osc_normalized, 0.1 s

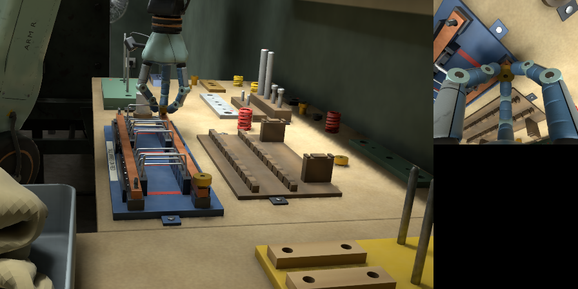R 286 280 59, -1 1 -100, 96 29 0, 18, tips 0 -17 146, 15 7 146, -16 9 145. Base. Camera 131 -752 304, 25 92 -30, 97 -24 7

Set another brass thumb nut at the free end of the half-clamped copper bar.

[0.000, 0.000, 0.000, 0.001, 0.000, -0.305, 0.95, 0.000, 0.000, 0.000, 0.000, 0.000, 0.000, 0.000, 0.000, 0.000, 0.000, 0.000, 0.000]
